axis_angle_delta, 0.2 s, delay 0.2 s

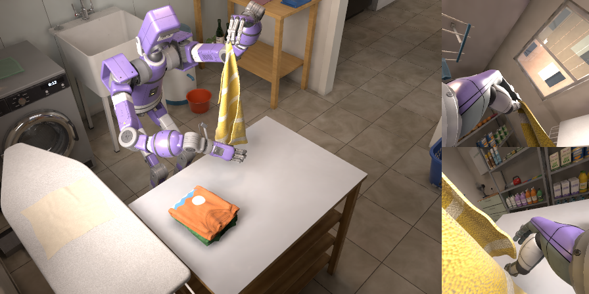R 674 -13 928, -8 82 -57, 100 9 0, 57, tips 15 11 124, 21 83 125, 4 83 125, -13 83 122. L 607 25 1402, 33 -75 -57, -23 52 -82, 0, tips 16 -44 124, 22 -52 126, 5 -43 122, -13 -47 122. Base. Camera 1584 -920 2102, -55 49 -67, 69 73 -3

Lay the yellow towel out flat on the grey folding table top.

right position: 0.1 0.1 2.3; rotation: 0.13 0.60 0.79 0.1; gripper: 5.6; thumb: 0.0 0.0 0.0; index: 0.0 0.0 0.0; middle: 0.0 0.0 0.0; ring: 0.0 0.0 0.0
left position: 0.0 0.0 0.0; gripper: 0.0; thumb: 0.3 -3.1 -1.9; index: -0.4 2.5 -1.2; middle: 0.0 0.3 -0.2; ring: 0.0 -0.1 0.0
